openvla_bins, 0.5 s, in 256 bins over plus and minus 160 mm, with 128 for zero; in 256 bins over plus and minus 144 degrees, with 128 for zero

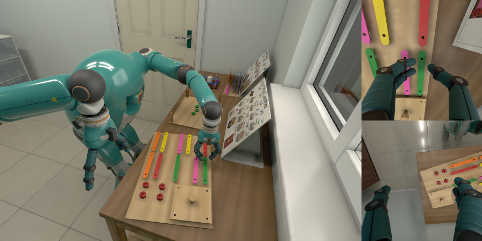R -202 121 545, -3 82 57, 36 -52 77, 126, tips 0 -75 146, 12 74 147, -12 74 147. L 111 156 855, -3 82 57, 99 8 -7, 24, tips 0 21 146, 12 -20 147, -12 -20 147. Base. Camera 666, 3 -82 -57

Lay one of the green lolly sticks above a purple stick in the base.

128 128 128 128 128 128 255 128 128 128 128 128 128 128 128 128 127 146 140 128 128 128 0 128 122 128 128 134 128 128 135 128 128 128 128
